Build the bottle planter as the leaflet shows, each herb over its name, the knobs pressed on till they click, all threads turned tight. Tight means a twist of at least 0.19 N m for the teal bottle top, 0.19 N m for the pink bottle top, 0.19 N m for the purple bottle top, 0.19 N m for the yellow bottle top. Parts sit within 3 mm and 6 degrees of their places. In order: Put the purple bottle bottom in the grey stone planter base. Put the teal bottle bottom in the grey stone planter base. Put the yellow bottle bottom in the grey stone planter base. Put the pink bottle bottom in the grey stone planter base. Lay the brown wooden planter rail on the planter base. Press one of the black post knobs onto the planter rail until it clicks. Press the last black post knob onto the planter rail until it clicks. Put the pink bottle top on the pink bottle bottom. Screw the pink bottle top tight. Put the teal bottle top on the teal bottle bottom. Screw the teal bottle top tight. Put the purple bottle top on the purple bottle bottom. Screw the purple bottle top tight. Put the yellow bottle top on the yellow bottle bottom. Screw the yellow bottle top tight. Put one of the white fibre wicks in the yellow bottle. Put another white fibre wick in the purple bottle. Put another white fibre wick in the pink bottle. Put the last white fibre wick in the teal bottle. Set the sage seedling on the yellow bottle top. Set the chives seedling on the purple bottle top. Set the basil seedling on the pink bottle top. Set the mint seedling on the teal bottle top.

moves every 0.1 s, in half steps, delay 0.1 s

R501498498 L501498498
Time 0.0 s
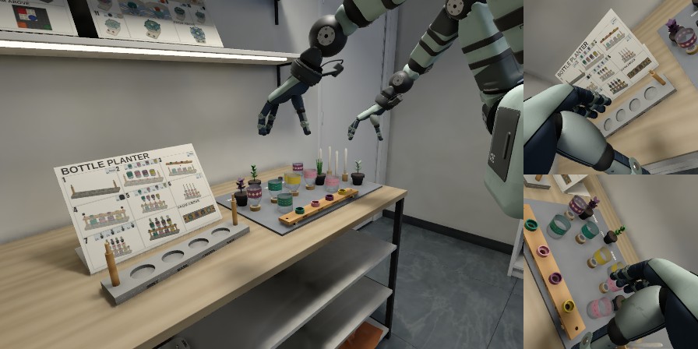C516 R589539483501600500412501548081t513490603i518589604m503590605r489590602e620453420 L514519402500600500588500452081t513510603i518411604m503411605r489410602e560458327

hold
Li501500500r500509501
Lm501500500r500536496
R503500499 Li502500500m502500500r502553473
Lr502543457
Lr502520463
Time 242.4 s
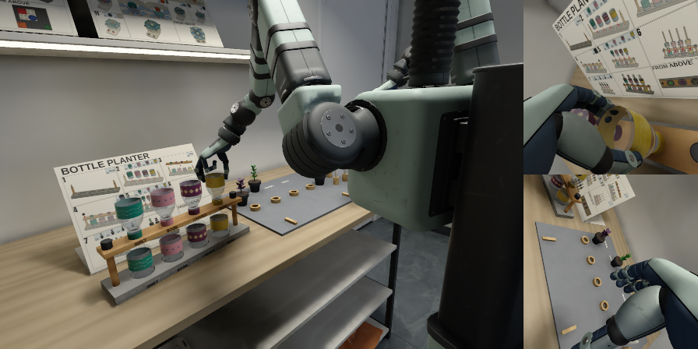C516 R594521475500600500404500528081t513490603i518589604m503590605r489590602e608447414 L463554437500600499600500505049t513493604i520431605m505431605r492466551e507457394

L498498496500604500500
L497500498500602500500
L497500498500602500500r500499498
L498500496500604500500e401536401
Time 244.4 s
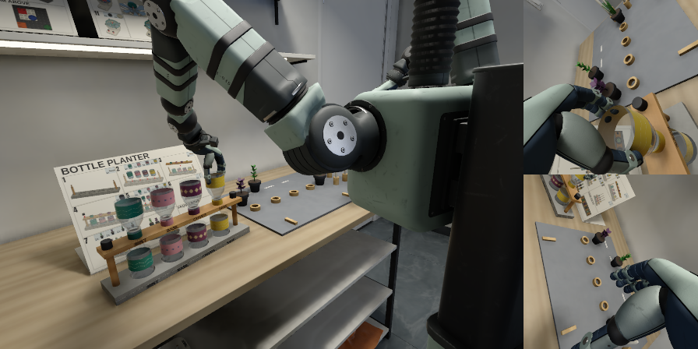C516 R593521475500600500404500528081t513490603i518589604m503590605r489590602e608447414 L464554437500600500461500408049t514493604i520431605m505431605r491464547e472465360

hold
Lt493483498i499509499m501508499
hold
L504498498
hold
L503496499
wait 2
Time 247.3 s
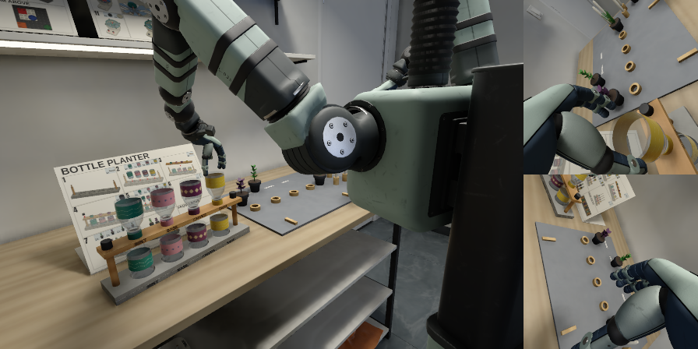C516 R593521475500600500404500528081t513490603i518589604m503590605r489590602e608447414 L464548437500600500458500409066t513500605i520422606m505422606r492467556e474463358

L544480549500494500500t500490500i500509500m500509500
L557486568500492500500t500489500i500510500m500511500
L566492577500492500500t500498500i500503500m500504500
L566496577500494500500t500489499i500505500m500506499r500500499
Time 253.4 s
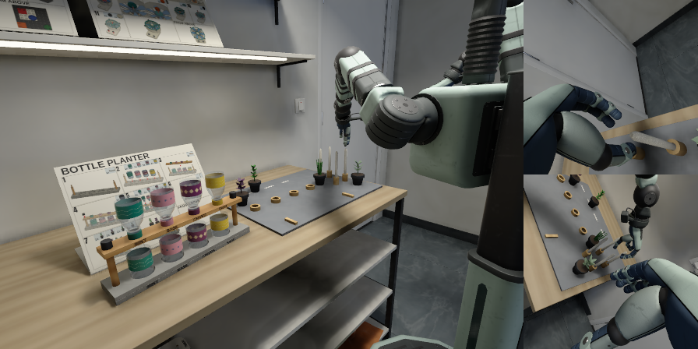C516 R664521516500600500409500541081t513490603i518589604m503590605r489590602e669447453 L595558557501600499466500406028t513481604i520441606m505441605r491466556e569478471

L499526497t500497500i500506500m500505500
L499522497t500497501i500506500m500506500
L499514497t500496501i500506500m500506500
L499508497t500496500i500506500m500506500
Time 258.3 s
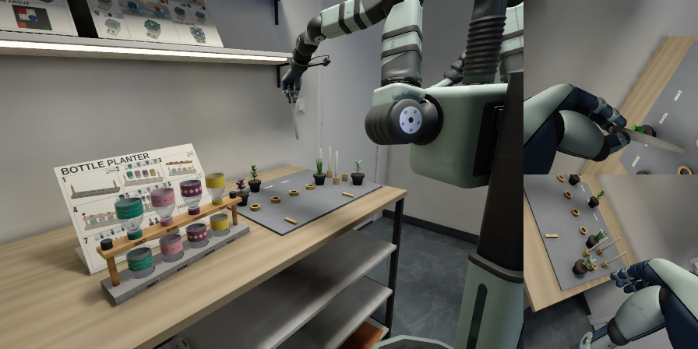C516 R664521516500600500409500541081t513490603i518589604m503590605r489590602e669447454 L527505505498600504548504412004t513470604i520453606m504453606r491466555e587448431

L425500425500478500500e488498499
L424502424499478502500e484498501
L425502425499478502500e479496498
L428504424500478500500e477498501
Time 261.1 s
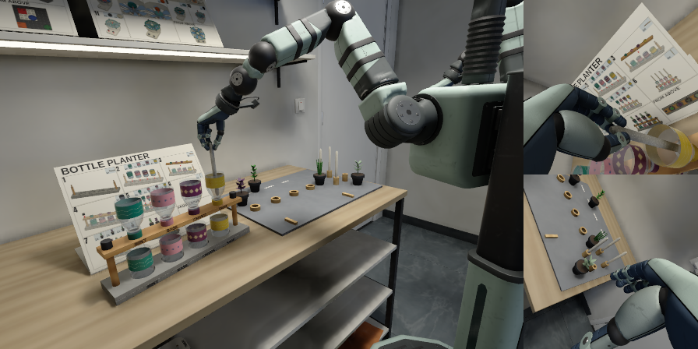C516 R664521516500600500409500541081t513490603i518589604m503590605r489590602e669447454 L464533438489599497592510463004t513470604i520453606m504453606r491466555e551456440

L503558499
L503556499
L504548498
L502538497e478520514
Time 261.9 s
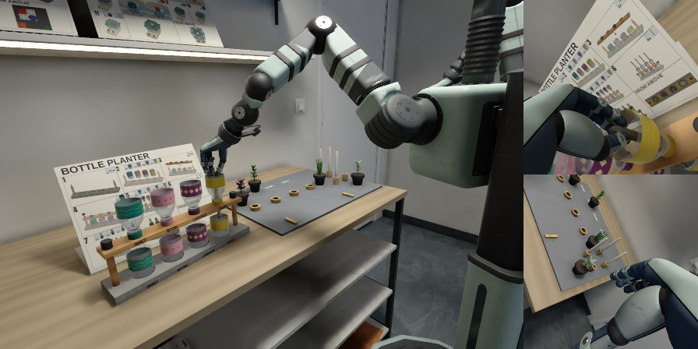C516 R664521516500600500409500542081t513490603i518589604m503590605r489590602e669447454 L464551438489599497592509463004t513470604i520453606m504453606r491466555e542463444

hold
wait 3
L506496499
hold
hold
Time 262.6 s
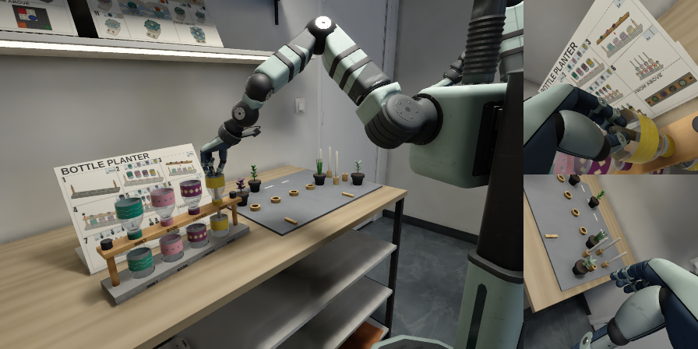C516 R664521516500600500409500541081t513490603i518589604m503590605r489590602e669447454 L464551438489599497592509463004t513470604i520453606m504453606r491466555e542463444

hold
Lt499496499i500501500m500503499
Lt500499500i500501500m500501500
Lt500501500i500499500m500499500
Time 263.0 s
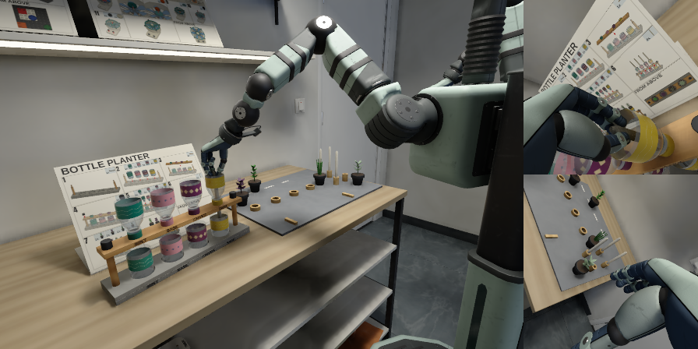C516 R664521516500600500409500541081t513490603i518589604m503590605r489590602e669447454 L464551438489599497592509463005t513470604i520452606m504453606r491466555e542463444

hold
Lt500501500i500498500m500499500
Lt500501500i500498500m500499500
Lt500504500i500496500m500496500
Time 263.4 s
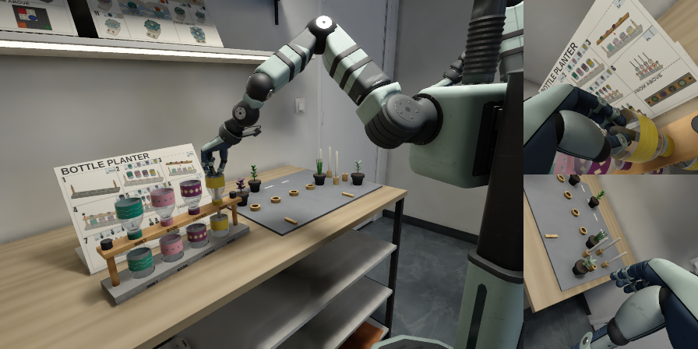C516 R664521516500600500409500541081t513490603i518589604m503590605r489590602e669447454 L464551438489599497592509463008t513472604i520451606m504451607r491466555e542463444

hold
Li500496500m500495499
L501494498m500497499r500500501
L501480498t499500500i500499499m501499499
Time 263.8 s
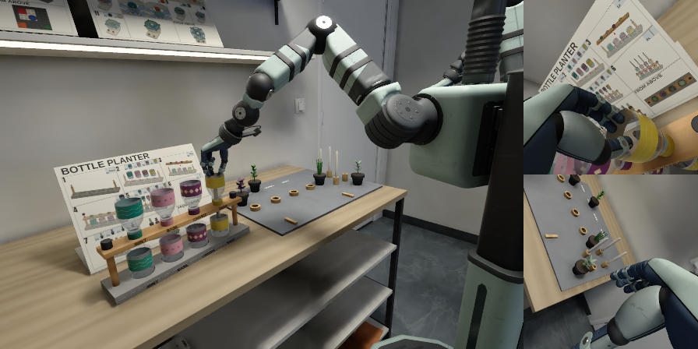C516 R664521516500600500409500541081t513490603i518589604m503590605r489590602e669447454 L464551438489599497592509463016t513475604i520447606m504447606r491466555e542463444

L504462498
L504444498
L503438499
L503460499
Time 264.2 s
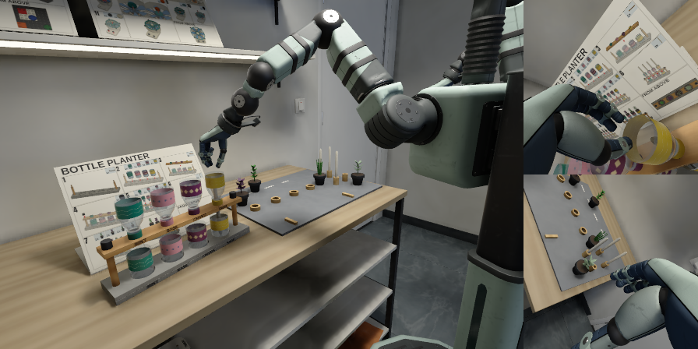C516 R664521516500600500409500541081t513490603i518589604m503590605r489590602e669447454 L464542437489599497592510463016t512475604i520446605m505446605r491466556e545460443

L503486499
hold
hold
hold
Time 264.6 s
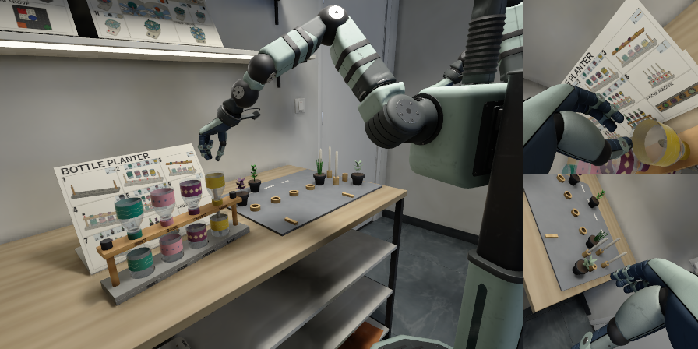C516 R664521516500600500409500541081t513490603i518589604m503590605r489590602e669447454 L464539438489599497592509463016t512475604i520446605m505446605r491466556e548458442

L502498497
hold
L502500497
L502500497
hold
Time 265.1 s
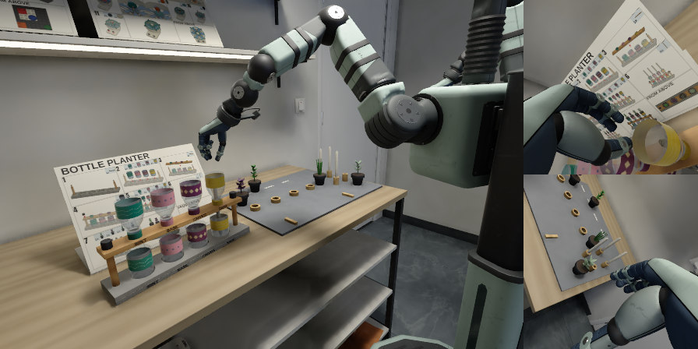C516 R664521515500600500409500541081t513490603i518589604m503590605r489590602e669447454 L464539437489599497592510463016t512475604i520446605m505446605r491466556e548458442

hold
hold
Le502490482
Le503484468
L510498507500502500500t500504500i500497500m500497500
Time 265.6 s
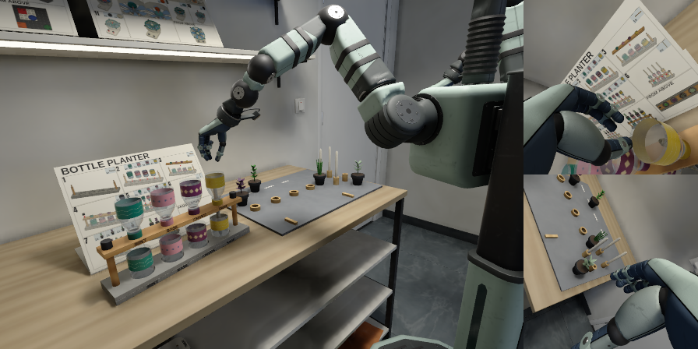C516 R664521516500600500409500542081t513490603i518589604m503590605r489590602e669447454 L464539437489599497592509463016t512475604i520446605m505446605r491466556e548458440

L529498532500506500500t500507500i500493500m500493500
L548498557500512500500t500508500i500492500m500492500
L561500573501514498500
L568502578501514498500
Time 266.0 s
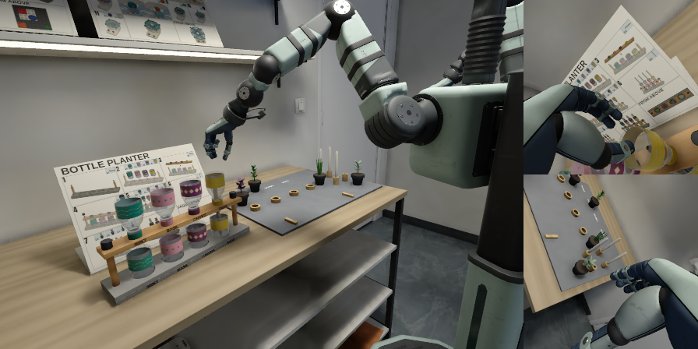C516 R663521515500600500409500541081t513490603i518589604m503590605r489590602e669447454 L469540444489599498590509458028t512481604i520440605m505440605r491466556e553456440

L568504578499514497500
L566506577499516497500
L568506578502516497500
L566506577502516497500
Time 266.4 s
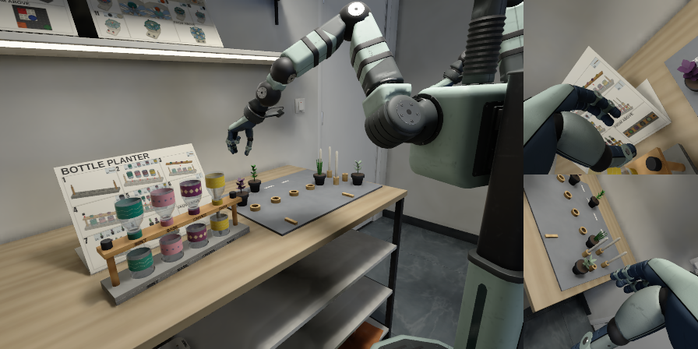C516 R664521516500600500409500542081t513490603i518589604m503590605r489590602e669447454 L484541461490600499585508448033t512483604i520438605m505438605r491466556e565456447

L565506578499516497500
L567508580499516497500
L567508580501514498500e546510514
L565510576501514498500e532498495
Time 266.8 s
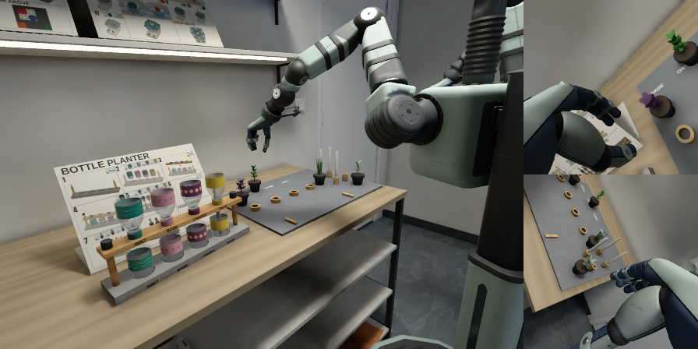C516 R664521516500600500409500542081t513490603i518589604m503590605r489590602e669447454 L498543479492600500579506439033t512483604i520438605m505438605r491466556e577458453

L565508576499516497500e516490484
L563508577501516496500e505488482
L563508577501514498500e494490484
L565510578501514498500e486492488
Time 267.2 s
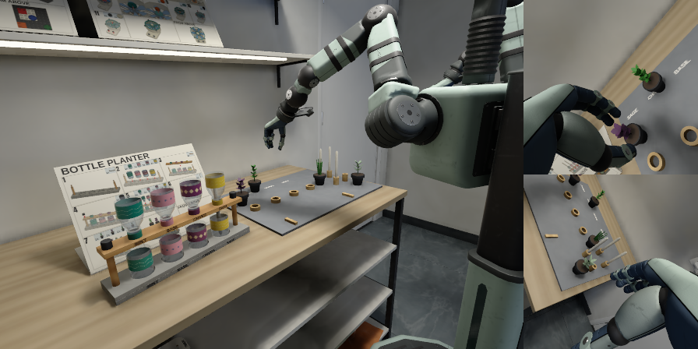C516 R664521516500600500409500542081t513490603i518589604m503590605r489590602e669447453 L513545496494600501571504430033t512483604i520438605m505438605r491466556e582457450

L565508578499516497500e487498501
L565508578499516497500e493508514
L565510578501516498500e492512519
L566512577501516498500e484514520
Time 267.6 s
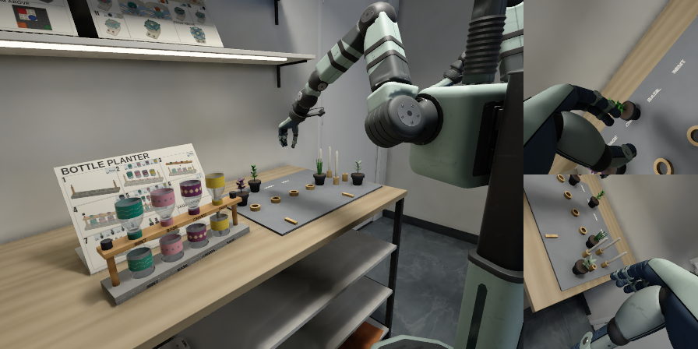C516 R664521516500600500409500541081t513490603i518589604m503590605r489590602e669447454 L529547515496600501562503422033t512484604i520438605m505438605r491466556e580457451

L563510577499516497500e489520527
L563510577499514497500e494526534
L565512578499516497500e492528536
L563510577501516498500e497534539
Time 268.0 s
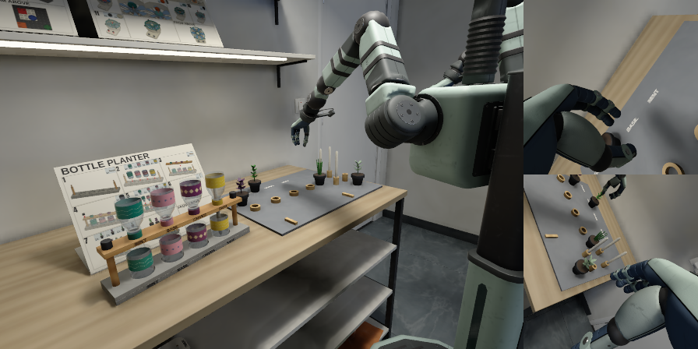C516 R664521516500600500409500542081t513490603i518589604m503590605r489590602e669447453 L541550531498600501554502416033t512484604i520438605m505438605r491466556e578460455

L565510578501516498500e505540542
L568512578499516497500e499544543
L565512576499514497500e497548544
L560512572499514497500
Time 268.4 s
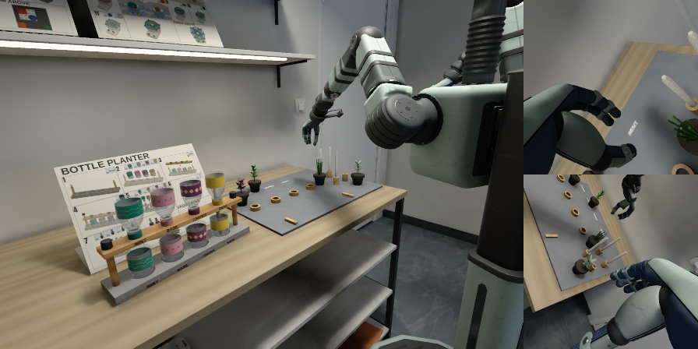C516 R664521516500600500409500541081t513490603i518589604m503590605r489590602e669447453 L556552548500600500543500410033t512484604i520438605m505438605r491466556e578468464

L553510565501514498500
L541508547501510498500
L520502521
L505498503
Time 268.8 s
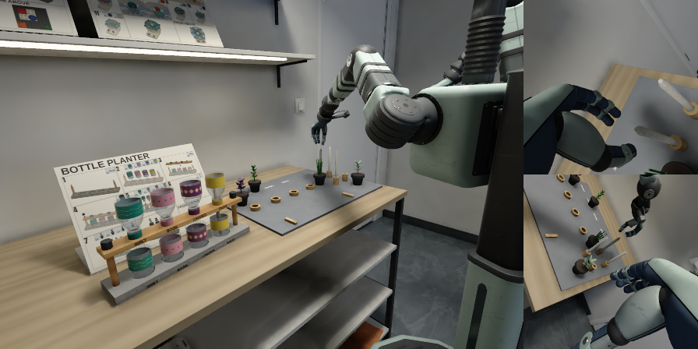C516 R664522516500600500409500542081t513490603i518589604m503590605r489590602e669447453 L568555563501600499535499406033t512484604i520438605m505438605r491466556e580479472

hold
hold
hold
hold
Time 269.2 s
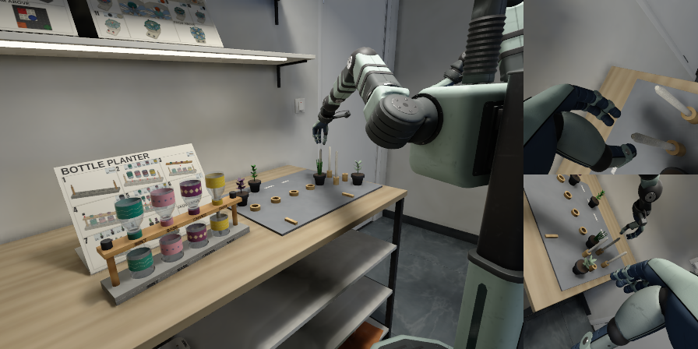C516 R664521515500600500409500542081t513490603i518589604m503590605r489590602e669447453 L568555563501600500535499406033t512484604i520438605m505438605r491466556e580479472

L496500499
L494500498
hold
hold
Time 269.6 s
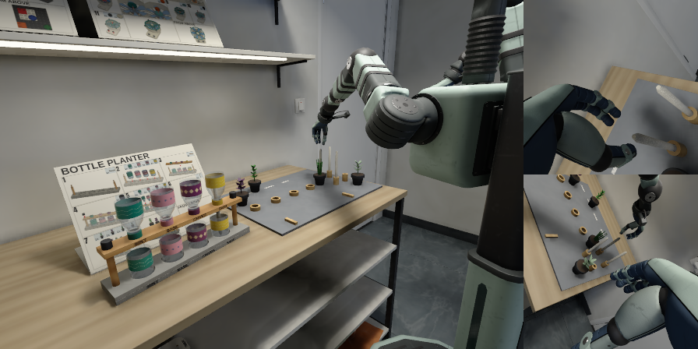C516 R664521516500600500409500541081t513490603i518589604m503590605r489590602e669447453 L568555563501600500535499406033t512484604i520438605m505438605r491466556e580479472

hold
L499510497t501497500i500501500m500503500
L499522497t501495500i500504500m500505500
L498528499499500502500m500505500
